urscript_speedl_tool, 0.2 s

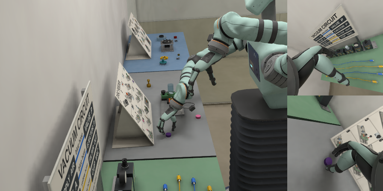R 51 891 1467, 0 100 0, -93 0 -36, 38, tips 12 14 105, 20 65 106, 6 65 106. L 151 481 1041, 0 100 0, 83 0 56, 81, tips 13 10 103, 18 -89 104, 3 -90 105. Base. Camera 922, -3 43 90, 100 7 0

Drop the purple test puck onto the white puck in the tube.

speedl(in_tool([-0.003, -0.002, 0.039, 0.00, 0.00, 0.00]), a=5) # right
rq_move(170) # right
set_thumb([-0.001, 0.036, 0.000]) # right
set_index([0.000, -0.033, 0.000]) # right
set_middle([0.000, -0.030, 0.000]) # right
speedl(in_tool([0.000, 0.000, 0.000, 0.00, 0.00, 0.00]), a=5) # left
rq_move(0) # left
set_thumb([0.000, 0.000, 0.000]) # left
set_index([0.000, 0.000, 0.000]) # left
set_middle([0.000, 0.000, 0.000]) # left
set_base([0.000, 0.000, 0.00])
